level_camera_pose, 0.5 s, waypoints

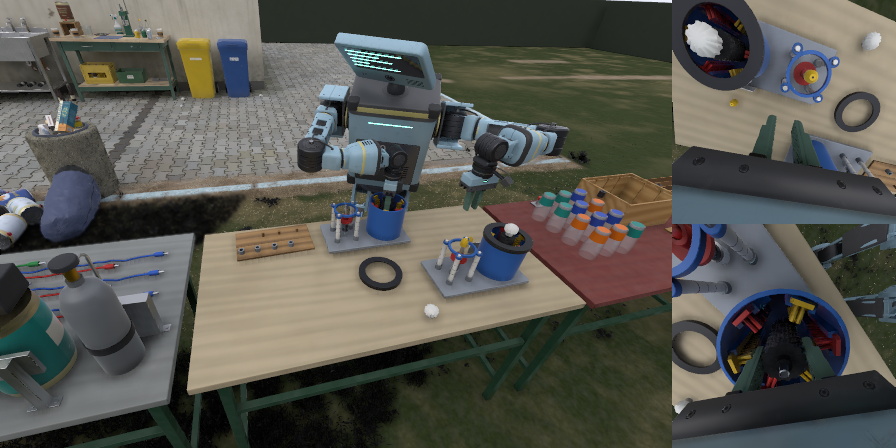R 239 681 1068, 0 100 0, 24 0 97, 49. L 480 561 889, 0 100 0, -95 0 -33, 23. Base. Camera 833, 3 59 80, 100 -4 0
R560670517500600500524500597049 L620640472500600500405500467023 B500500500

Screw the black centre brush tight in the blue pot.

R560670517500600500598500517047
